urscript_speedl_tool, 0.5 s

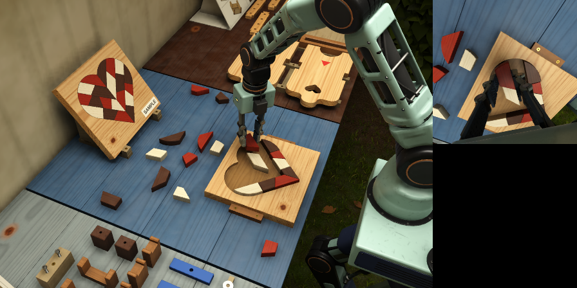R 102 859 875, 0 100 0, 93 0 36, 31. Base. Camera 1735, 1 71 70, 100 -1 0

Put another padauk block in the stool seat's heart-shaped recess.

speedl(in_tool([-0.002, -0.001, 0.019, 0.00, 0.02, 0.00]), a=5)
rq_move(209)
set_base([0.000, 0.000, 0.000])
